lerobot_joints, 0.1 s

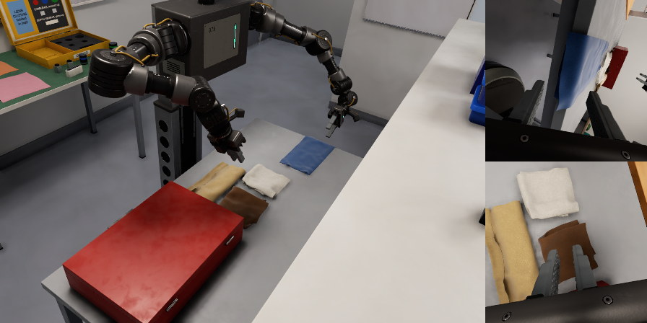R joints 111 65 -123 125 -46 2 55, 460 -304 211, 22 41 -88, 97 0 24, 19. L joints 62 52 -117 57 2 66 -44, 504 369 20, 5 -90 -44, 2 -44 90, 57. Torso joints 794. Base. Camera 1027 -1113 941, -45 66 -60, 80 60 7
{"right_j1.pos": 110.9, "right_j2.pos": 64.8, "right_j3.pos": -123.0, "right_j4.pos": 124.5, "right_j5.pos": -45.9, "right_j6.pos": 1.9, "right_j7.pos": 54.5, "right_grip.pos": 17, "left_j1.pos": 61.6, "left_j2.pos": 51.6, "left_j3.pos": -117.0, "left_j4.pos": 57.3, "left_j5.pos": 2.1, "left_j6.pos": 65.9, "left_j7.pos": -44.5, "left_grip.pos": 52, "t1.pos": 794.3, "forward.pos": 0.0, "left.pos": 0.0, "turn_left.pos": 0.0}

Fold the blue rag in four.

{"right_j1.pos": 111.0, "right_j2.pos": 64.7, "right_j3.pos": -123.0, "right_j4.pos": 124.5, "right_j5.pos": -45.9, "right_j6.pos": 1.9, "right_j7.pos": 54.6, "right_grip.pos": 17, "left_j1.pos": 59.7, "left_j2.pos": 50.9, "left_j3.pos": -115.0, "left_j4.pos": 55.4, "left_j5.pos": 2.9, "left_j6.pos": 67.8, "left_j7.pos": -44.0, "left_grip.pos": 52, "t1.pos": 794.1, "forward.pos": 0.1, "left.pos": 0.0, "turn_left.pos": 0.0}
